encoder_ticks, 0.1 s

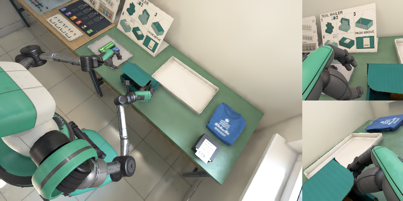R joints 31 23 -45 109 -32 -78 133, 597 -110 127, 83 30 -47, 39 -91 12, 0, tips 16 38 125, 25 54 126, 6 51 123, -10 43 56, -22 42 51. L joints 63 45 -59 125 17 -87 98, 548 109 203, 44 -26 -86, -83 -48 -28, 43, tips 14 -18 125, 24 -76 126, 6 -76 125, -10 -41 66, -22 -39 60. Torso joints 243. Base. Camera 163 -381 974, 39 22 -89, 66 -74 11
2399,2310,1536,3293,1681,1159,3560,0,16,38,125,25,54,126,6,51,123,-10,43,56,-22,42,51,2766,2564,1375,3469,2244,1055,3164,43,14,-18,125,24,-76,126,6,-76,125,-10,-41,66,-22,-39,60,243,0,0,2048

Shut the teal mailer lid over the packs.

2400,2311,1536,3290,1687,1162,3555,0,13,51,120,22,42,122,6,49,122,-10,43,56,-22,42,51,2862,2471,1359,3359,2360,1033,2976,43,14,-18,125,24,-77,125,6,-76,126,-10,-40,66,-21,-39,60,242,0,0,2048
